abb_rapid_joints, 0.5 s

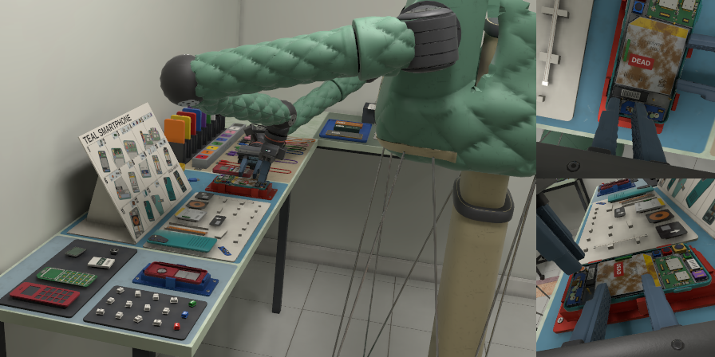R joints 39 62 -79 107 146 -38 74, 567 -189 46, -1 95 -32, 100 1 0, 35. L joints 78 12 -114 117 54 -78 115, 504 -129 61, 22 0 -98, 0 -100 0, 15. Torso joints 831. Base. Camera 94 1714 723, 20 -92 -33, -97 -23 7
T_ROB_R: MoveAbsJ [39.2,62.4,-78.7,107.4,146.3,-37.7,74.0], vmax, fine, tool0;
T_ROB_R: g_MoveTo 35.0;
T_ROB_L: MoveAbsJ [77.8,12.5,-114.3,117.3,53.8,-77.5,114.6], vmax, fine, tool0;
T_ROB_L: g_MoveTo 14.7;
Set_torso [830.7];
Set_base [0.0,0.0,0.0];

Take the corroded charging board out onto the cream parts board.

T_ROB_R: MoveAbsJ [39.7,62.4,-79.4,107.3,145.2,-37.3,74.8], vmax, fine, tool0;
T_ROB_L: MoveAbsJ [77.1,10.5,-114.1,116.0,52.6,-78.4,115.4], vmax, fine, tool0;
